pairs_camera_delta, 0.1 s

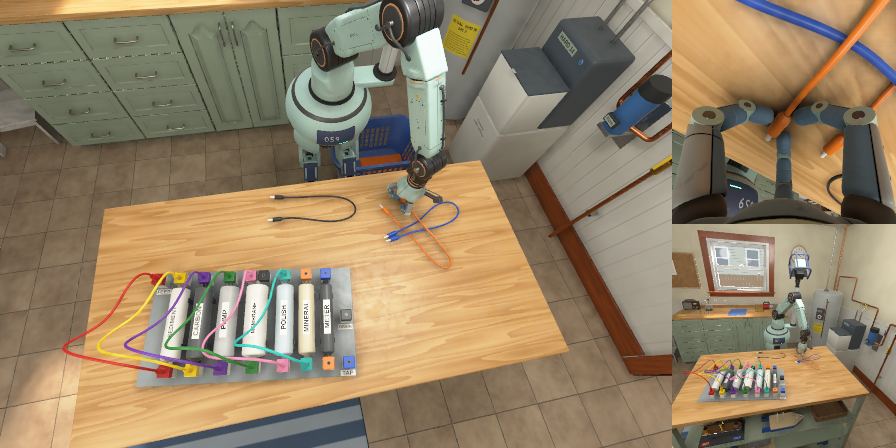R 226 -76 1091, -10 36 93, -86 45 -26, 26, tips 0 -21 133, 18 10 132, -18 10 133. Base. Camera 937, 4 -44 -90

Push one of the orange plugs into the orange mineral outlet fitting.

position x=+0 y=+0 z=+0 rotation rx=+0.1 ry=+0.0 rz=+0.0 grip=-1 thumb thumb_x=+0 thumb_y=+2 thumb_z=+0 index index_x=-1 index_y=+0 index_z=+1 middle middle_x=+2 middle_y=-1 middle_z=+0
